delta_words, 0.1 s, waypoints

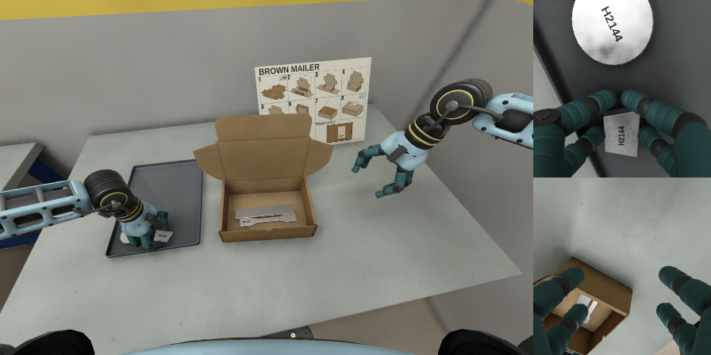R 262 406 314, -26 97 3, 55 17 -82, 62, tips 19 -39 131, 19 39 131, -19 39 131, -19 -40 131. L -317 566 234, 0 100 0, 13 0 99, 3, tips 19 7 130, 19 -13 129, -19 -22 131, -19 22 131. Base. Head 0 52. Camera 1434, 0 79 61, 100 0 0

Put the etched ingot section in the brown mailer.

R right 1 up 1t500500500i500499500m500500500r500500500 L left 1 down 2 near 1 tipaway 0 close 3t500492496i500511495m500517494r500483494 B500500500 E502499
